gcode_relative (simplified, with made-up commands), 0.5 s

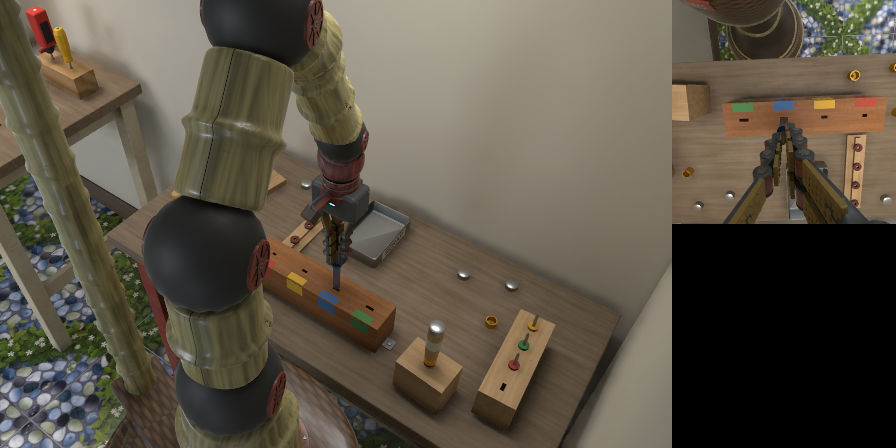R 395 221 983, 0 0 -100, -25 97 0, 4. Camera -124 -368 1871, 46 53 -72, 76 -65 1

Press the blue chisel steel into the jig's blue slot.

G91 G1 X-0.7 Y-0.7 Z-9.4 A0.0 B0.0 C0.0 S0.2
